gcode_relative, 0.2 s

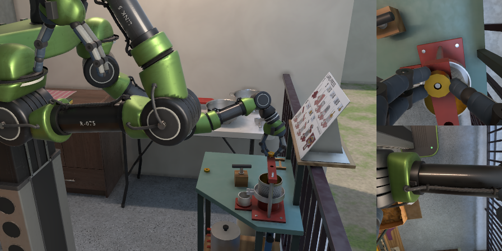R 237 -244 1569, 0 0 -100, 100 0 0, 126, tips 0 -75 146, 12 74 147, -12 74 147. L 694 499 1025, -2 1 -100, 97 -23 -2, 20, tips 0 19 146, 12 -18 146, -12 -18 147. Base. Camera 631 -930 1762, -19 90 -40, 98 20 -1

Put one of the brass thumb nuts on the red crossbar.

T2 G91 G1 X0.6 Y0.7 Z-0.1 A0.0 B-0.8 C0.0 S19.5
T2 M100 (thumb) 0.0 7.2 2.0
T2 M100 (index) 0.0 -5.9 1.9
T2 M100 (middle) 0.0 -7.0 2.0
